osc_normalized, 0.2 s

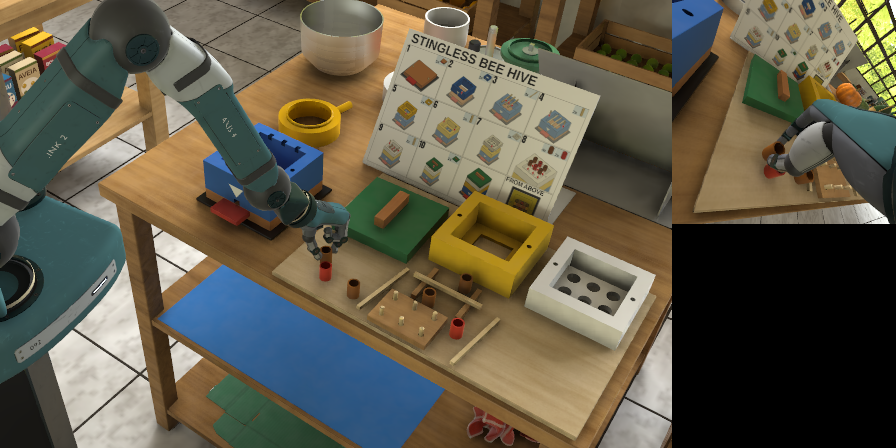R 355 465 58, 3 4 -100, 55 83 5, 10, tips 15 28 124, 15 60 126, 6 45 63. Base. Camera 825 -492 1053, -32 68 -66, 89 46 4

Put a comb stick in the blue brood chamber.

[0.005, -0.002, -0.006, -0.002, 0.020, -0.012, 1.00, 0.000, 0.000, 0.000, 0.000, 0.000, 0.000, 0.000, 0.000, 0.000, 0.000, 0.000, 0.000]
